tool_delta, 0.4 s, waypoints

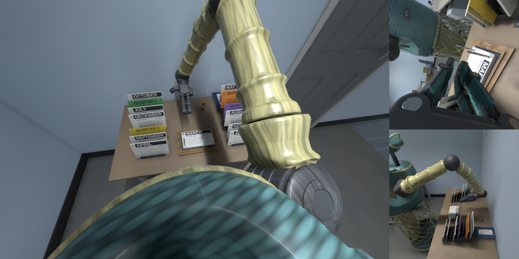R -45 557 538, 14 37 -92, -5 93 36, 13. Base. Head -30 54. Camera 1476, 0 81 59, 100 0 0

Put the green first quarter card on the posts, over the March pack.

R569424442459499499500 B500500500
